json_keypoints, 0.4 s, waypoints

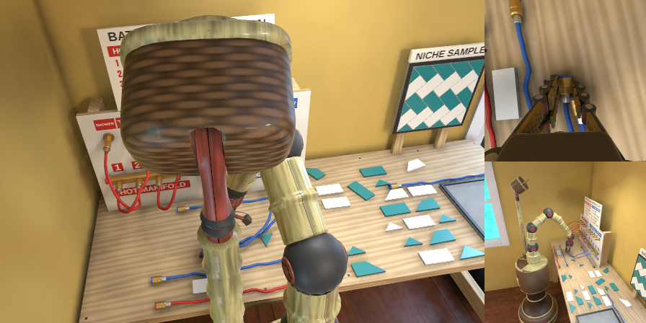R 503 101 25, 1 39 -92, 94 -31 -12, 22. Base. Camera -318 268 1057, 73 -27 -62, -37 -93 -3
{"arm": {"points": [501.4, 54.3, 136.0, 483.2, 107.3, 27.8, 523.0, 94.1, 22.9]}, "base": [0.0, 0.0, 0.000]}

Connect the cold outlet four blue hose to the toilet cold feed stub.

{"arm": {"points": [500.6, -30.5, 229.7, 516.1, 15.9, 119.7, 531.1, 2.8, 118.1]}, "base": [0.1, 0.0, 0.000]}
